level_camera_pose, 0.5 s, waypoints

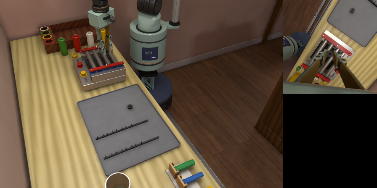R -207 775 1216, 1 100 -2, -63 -1 -78, 28. Base. Camera 980, 0 68 73, 100 0 0
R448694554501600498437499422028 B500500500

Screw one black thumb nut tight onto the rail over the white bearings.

R436690576500600500496500400018
